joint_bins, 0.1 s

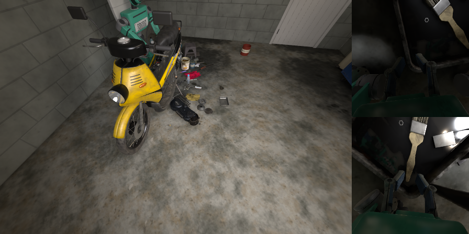R joints 51 -8 11 54 14 15 -61, 338 -125 67, 20 16 -97, 71 -71 3, 28. L joints 40 -8 38 48 34 37 -47, 293 36 68, 26 -3 -96, 22 -97 9, 28. Torso joints 5. Base. Camera 1406 -1681 1423, -28 55 -78, 91 42 -3

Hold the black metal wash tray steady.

128 128 128 128 128 128 128 63 128 128 128 128 128 128 128 62 128 128 128 128
